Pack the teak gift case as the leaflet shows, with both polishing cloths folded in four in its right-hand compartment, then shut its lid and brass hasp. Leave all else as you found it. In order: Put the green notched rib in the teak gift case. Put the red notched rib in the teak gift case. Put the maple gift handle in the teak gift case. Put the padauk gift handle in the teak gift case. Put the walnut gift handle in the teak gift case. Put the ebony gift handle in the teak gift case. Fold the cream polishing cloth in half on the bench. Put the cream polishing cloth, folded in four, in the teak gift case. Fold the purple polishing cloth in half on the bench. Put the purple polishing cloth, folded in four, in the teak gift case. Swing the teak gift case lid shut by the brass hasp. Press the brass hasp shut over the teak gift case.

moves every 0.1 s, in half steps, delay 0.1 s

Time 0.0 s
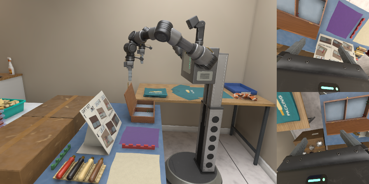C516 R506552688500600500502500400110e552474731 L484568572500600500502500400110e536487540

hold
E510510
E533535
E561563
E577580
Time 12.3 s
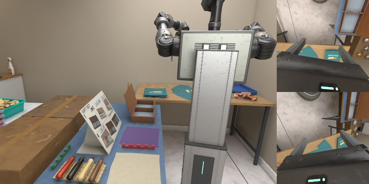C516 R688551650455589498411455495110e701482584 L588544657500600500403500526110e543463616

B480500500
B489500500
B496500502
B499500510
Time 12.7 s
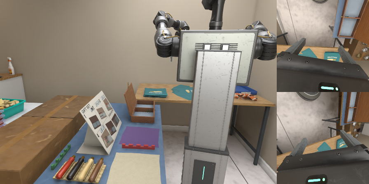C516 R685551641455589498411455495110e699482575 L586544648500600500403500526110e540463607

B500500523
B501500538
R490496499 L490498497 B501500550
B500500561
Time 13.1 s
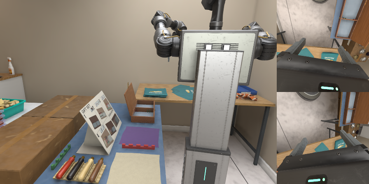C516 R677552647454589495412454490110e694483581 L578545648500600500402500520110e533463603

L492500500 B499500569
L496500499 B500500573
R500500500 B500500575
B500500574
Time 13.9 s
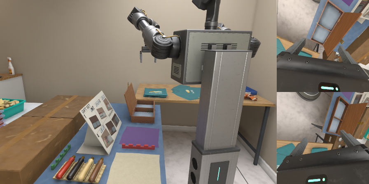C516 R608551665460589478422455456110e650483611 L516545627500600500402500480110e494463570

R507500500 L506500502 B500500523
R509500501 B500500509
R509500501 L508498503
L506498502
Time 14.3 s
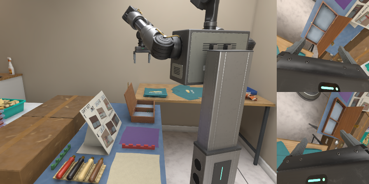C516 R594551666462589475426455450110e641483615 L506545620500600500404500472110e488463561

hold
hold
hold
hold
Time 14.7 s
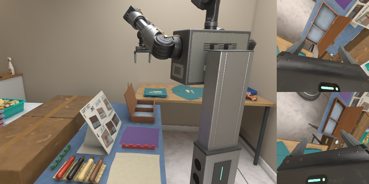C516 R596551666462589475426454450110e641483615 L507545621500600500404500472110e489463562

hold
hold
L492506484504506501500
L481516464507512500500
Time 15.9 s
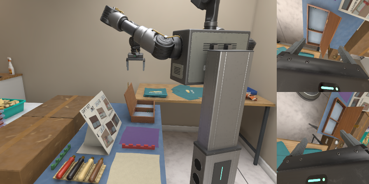C516 R595551666462589475426455450110e641483615 L494556595501598520400500506110e455469533

L454534410511528498460e423580382
L451534405512532497460e436582364
L449530406511532498469
L451526407510532497500
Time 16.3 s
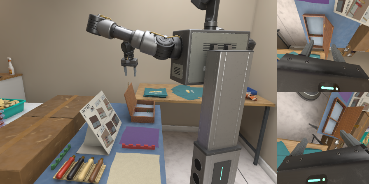C516 R595551666462589475426454450110e641483615 L483564574508595531405498530052e440484508

L452524406508534499500
L451522405506534499500
L448522405504534501500
L447520407504534501500
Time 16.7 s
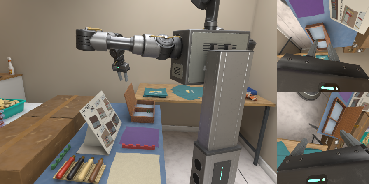C516 R595551666462589475426454450110e641483615 L473569555517592534415497552035e435504476

L445518406502534501500e531564404
L442514403500534503500e532530415
L440512402499532504500e532498422
L439510404500532507500e530472428
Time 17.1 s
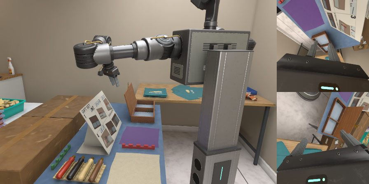C516 R595551666462589475426455450110e641482615 L461573534525592531431495572035e442519454

L439508406500534507500e529460440
L438508405498534506500e527454453
L435508406500534507500e524446460
L435508406499534509500e520436470
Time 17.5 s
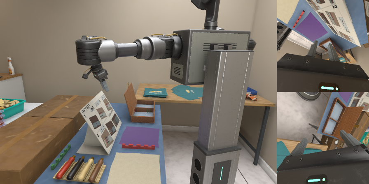C516 R595551666462589475426454450110e641483615 L448575514528592525450492586035e448512439

L434510407499536509500e515426483
L436514408500536510500e511426498
L434518410500534510500e508426506
L434522410499534512500e503432517
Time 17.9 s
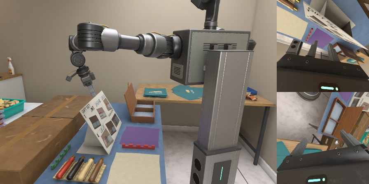C516 R595551666462589475426455450110e641483615 L434577494529594518474489596035e452498435

L433528412499536512500e496458519
L432534413498536513500e490484520
L434544420498534513500
L435556426497532515500
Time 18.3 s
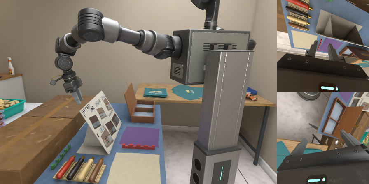C516 R595551666462589475426455450110e641482615 L420583475525596511501488599035e452488439

L438570435494530518500
L444578447493526520500
L450580456493524520500
L455574463494522518500
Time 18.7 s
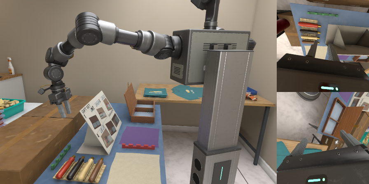C516 R595551666462589475426455450110e641483615 L408596460516599504523493597035e448492443

L467558474495518516500
L476542485496512512500
L488524493
L494512498499502504500
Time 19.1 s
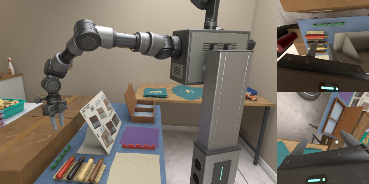C516 R595551666462589475426455450110e641483615 L400608454505600499536499593035e445498447

hold
L500502500
hold
hold
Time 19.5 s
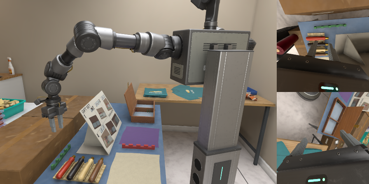C516 R595551666462589475426455450110e641483615 L399610454503600498537500593035e445499447

hold
L489504509499490502500
L474510516498480503495
L461516523495468504500
L452520525495458504500
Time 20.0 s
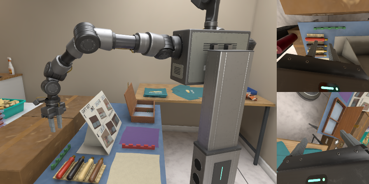C516 R595551666462589475426455450110e641483615 L398611455503600498533501595035e444501449

L457524521494450505500
L471522509494444505500
L482520501495442504500
L487520498495440504500
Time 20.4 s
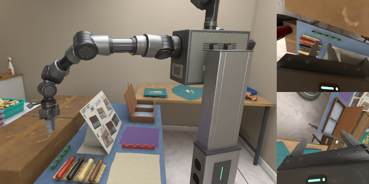C516 R595551666462589475426455450110e641483615 L389615459501600495501505600030e440508458

L491520496495440504500
L492522494493440502500
L495522494494442501500
L496520492494442501500
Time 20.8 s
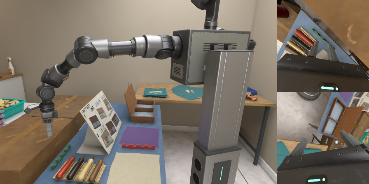C516 R595551666462589475426455450110e641483615 L386620458502600491453509588030e438514464

L497518490494440501500
L499520492496440499500
L500520490496440499500
L501518491496440499500
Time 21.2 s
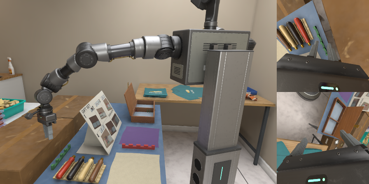C516 R595551666462589475426455450110e641483615 L385624457506599489424511563030e437520470

L502518494498440499500
L502518494498442499500
L503518492498440499500e504528501
L505516494498440499500e508526493
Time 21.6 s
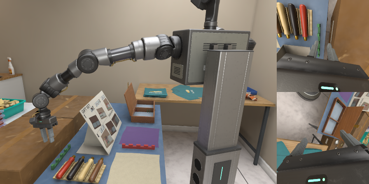C516 R595551666462589475426455450110e641483615 L385628455511599491404513525030e437527473

L505514494500440500500e509528491
L506514495502438501500
L508514496500438503500
L508512499500440503500
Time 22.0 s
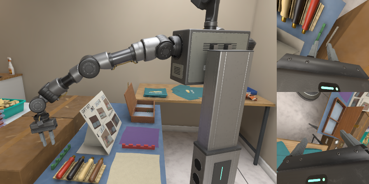C516 R595551666462589475426455450110e641483615 L386632454515599496403514482030e439533471

L510510497502442504500
L512508497501440506500
L514504498500440507500
L514502501500442510500
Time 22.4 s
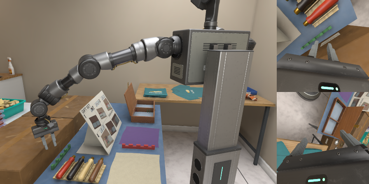C516 R595551666462589475426454450110e641483615 L388635453512599504423512437030e440531465

L518500503499442512500
L519498504498442513500
L519498501496442512500
L517502497496442512500
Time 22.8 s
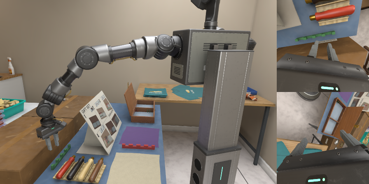C516 R595551666462589475426455450110e641483615 L392635453501600505456505411030e439519462

L517516497496450509500
L518532496497462508500
L511538498498480503500
L504534498499494502500
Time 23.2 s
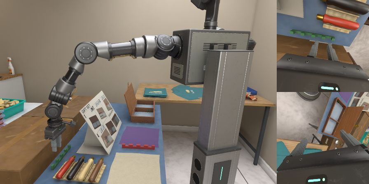C516 R595551666462589475426455450110e641483615 L396638453493600501490501401030e438517463

L500522500
L501512498
hold
hold
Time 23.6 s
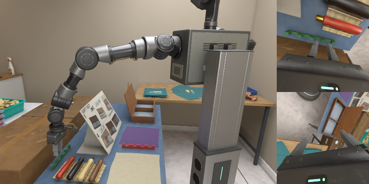C516 R595551666462589475426455450110e641483615 L396643453492600501493500400030e439522461

hold
hold
L496514499
L492528501
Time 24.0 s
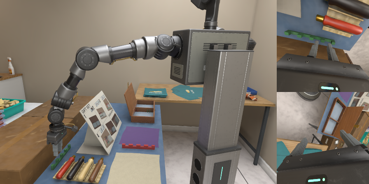C516 R595551666462589475426455450110e641483615 L396644453492600501492500400030e439522461

L492540501
L492544501
L494542501
L497534500
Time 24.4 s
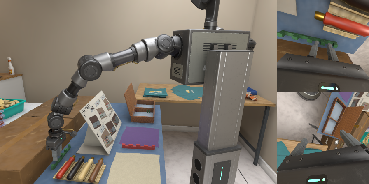C516 R595551666462589475426455450110e641483615 L394652453492600501493500400030e442533459

L500520500
hold
L500500500
L500500500500500500470
hold
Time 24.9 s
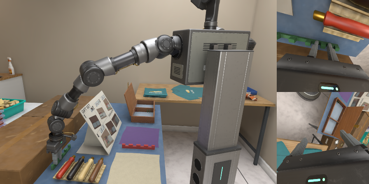C516 R595551666462589475426455450110e641483615 L394656453492600501493500400030e444539460

hold
L500498500
hold
hold
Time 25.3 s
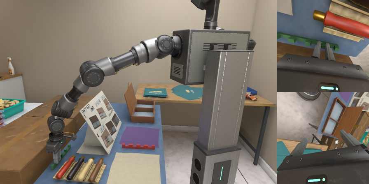C516 R595551666462589475426455450110e641483615 L394656453492600501493500400015e444539460

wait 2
L500482500
L500462497
L498436489497500500500
L502422477493500500500
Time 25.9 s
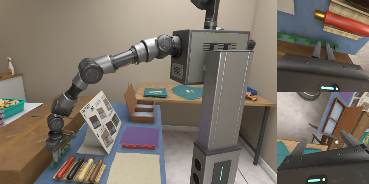C516 R595551666462589475426455450110e641483615 L393652453492600500493500400015e443534459

L503418452485502497500
L504422426479502495500
L503424411476502495500
L504426406474504496500
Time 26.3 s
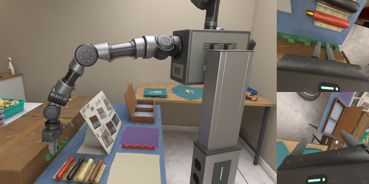C516 R595551666462589475426455450110e641483615 L394638446493599493492492401015e438516463

L509428405472506497500
L518428407474510498500
L543438420480518500500e498454523
L568452441488524503500
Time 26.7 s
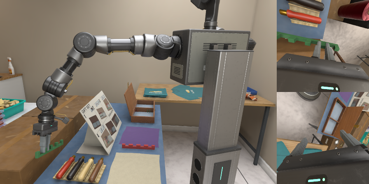C516 R595551666462589475426455450110e641483615 L396620424494596472487472405015e436507470

L590480474499528504500
L601504507512530504500
L605520532522528504500
L602524547528522503500
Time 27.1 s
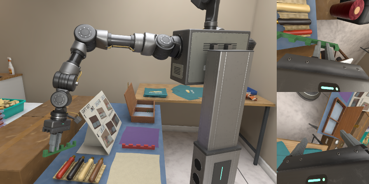C516 R595551666462589475426455450110e641483615 L413615418486595473469470410015e436500473

L599528557532516501500
L596528565536514499500
L593528573537512497500
L592526577537510497500
